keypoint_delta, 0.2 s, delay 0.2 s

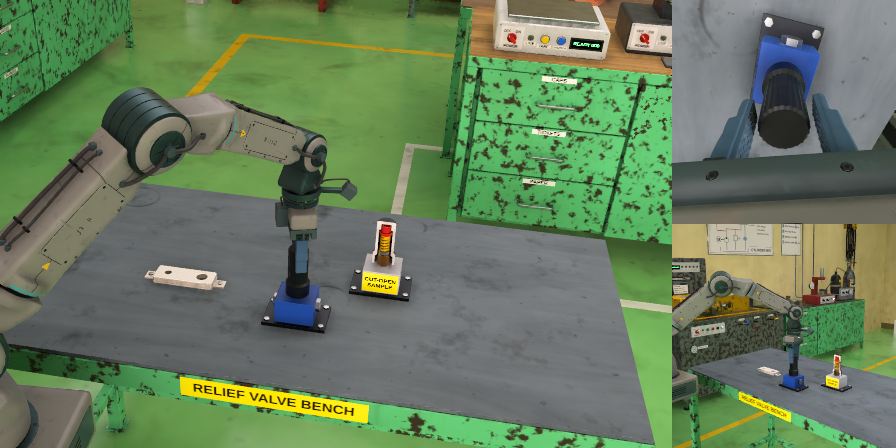R -29 816 1256, 0 100 0, 15 0 -99, 48. Camera 955, 2 51 86, 100 -5 0

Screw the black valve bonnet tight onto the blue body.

R500500500503500480496500520
